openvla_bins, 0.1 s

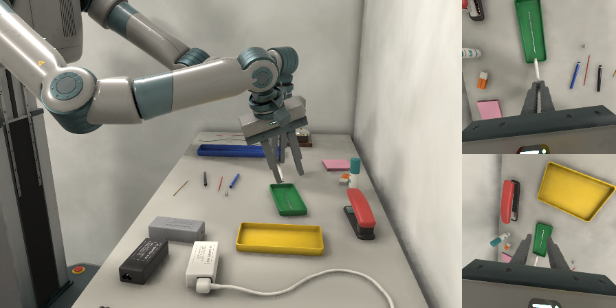R 127 41 954, 30 77 57, -94 34 5, 40. L 128 11 1173, 1 94 33, -100 4 -7, 8. Camera 454, -2 -95 -32

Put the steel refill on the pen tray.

128 128 128 128 128 128 80 126 128 131 123 131 129 0
